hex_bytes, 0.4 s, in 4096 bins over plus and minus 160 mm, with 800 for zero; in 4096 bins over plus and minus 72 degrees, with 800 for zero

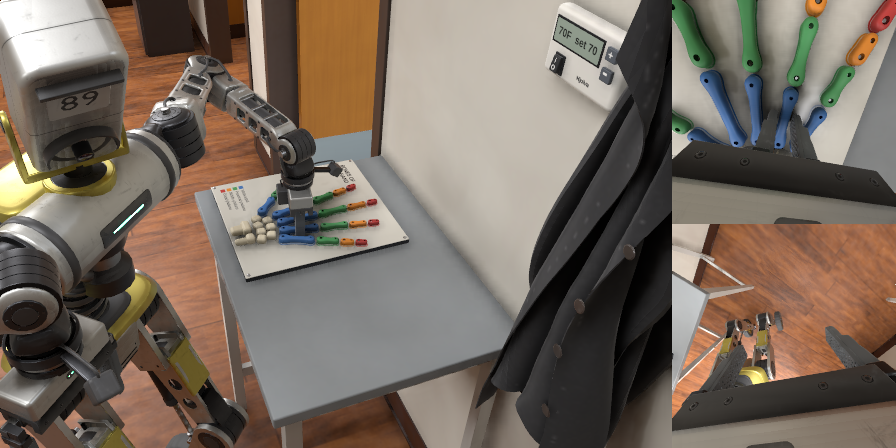R -274 615 402, 0 100 0, -37 0 -93, 110. L -68 885 1080, 0 100 0, 18 0 -98, 19. Base. Camera 910, 1 63 78, 100 -1 0

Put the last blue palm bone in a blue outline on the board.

800800800800800800000801800746800800800D37800800800
